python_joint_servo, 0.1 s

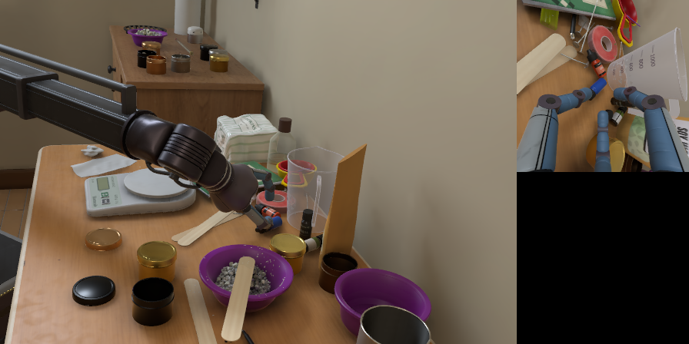R joints 8 250 250 50 -85 -26, 1029 55 741, 20 75 -64, 92 9 39, 38, tips 0 -27 147, 23 13 147, -23 14 147. Torso joints 417. Camera 1404 -757 1203, -40 83 -40, 88 47 10
arm.servo_j([0.137, 0.250, 0.250, 0.878, -1.478, -0.450])
arm.gripper.move(0.038)
arm.move_thumb(0.000, -0.027, 0.147)
arm.move_index(0.023, 0.013, 0.147)
arm.move_middle(-0.023, 0.014, 0.147)
torso.move(0.417)

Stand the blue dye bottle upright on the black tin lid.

arm.servo_j([0.136, 0.249, 0.249, 0.875, -1.470, -0.443])
arm.move_index(0.023, 0.014, 0.147)
